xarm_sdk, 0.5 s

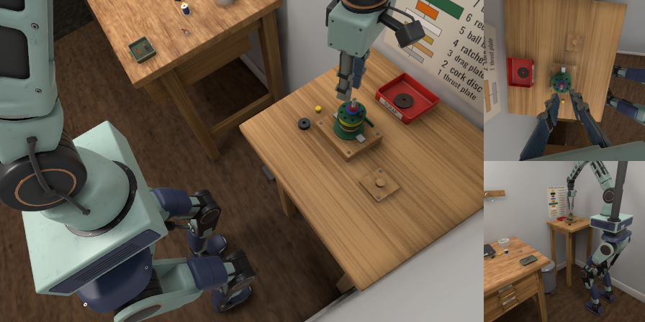R 544 -71 996, 0 0 -100, -93 -37 0, 26. Base. Camera 246 -355 1479, 8 48 -87, 85 -49 -19
arm.set_servo_cartesian([543.8, -70.6, 996.5, -180.0, 0.0, -68.4])
arm.set_gripper_position(163)
base.move(0.0, 0.0, 0.0)

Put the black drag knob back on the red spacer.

arm.set_servo_cartesian([492.5, -3.3, 952.8, -180.5, 0.0, -68.4])
arm.set_gripper_position(249)
base.move(-0.1, -0.1, 0.0)
